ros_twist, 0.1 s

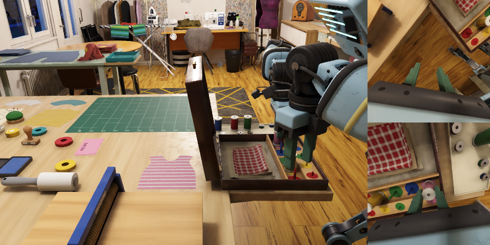R 402 -95 62, 0 -2 -100, 1 -100 2, 29. L 455 300 182, 0 -1 -100, -84 -54 0, 42. Base. Camera 652 885 523, 7 -91 -40, -100 -6 -3

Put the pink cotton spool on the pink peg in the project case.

right_twist: {linear: {x: -0.001, y: 0.000, z: -0.015}, angular: {x: 0.00, y: 0.00, z: 0.00}}
right_gripper: {position: 0.024}
left_twist: {linear: {x: 0.000, y: 0.000, z: 0.000}, angular: {x: 0.00, y: 0.00, z: 0.00}}
left_gripper: {position: 0.042}
cmd_vel: {linear: {x: 0.000, y: 0.000}, angular: {z: 0.00}}
